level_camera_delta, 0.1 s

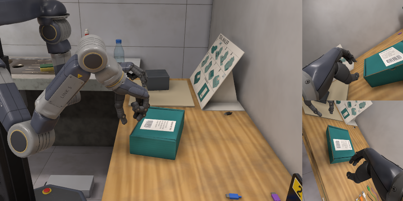R -52 368 713, 0 100 0, 80 0 60, 28, tips 15 25 124, 23 68 125, 6 68 125, -10 41 66, -21 39 59. L -45 383 997, 61 79 -8, -79 61 4, 36, tips 15 -21 124, 23 -72 125, 7 -72 125, -10 -40 66, -22 -39 60. Base. Camera 1335, 1 40 92, 100 -1 0

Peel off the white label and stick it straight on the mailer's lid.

done
